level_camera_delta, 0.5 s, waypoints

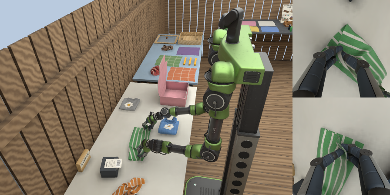R -92 1272 1409, -48 87 13, 87 45 21, 0, tips 0 -2 141, 12 5 144, -12 6 145. L -136 1267 1131, -48 87 13, -46 -37 81, 0, tips 0 -1 143, 12 -4 147, -12 -3 147. Base. Camera 1299, -4 56 82, 100 7 0

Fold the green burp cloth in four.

R500503500t500514493i500486493m500484492 L484504499t500480487i500521488m500520488 B500500500
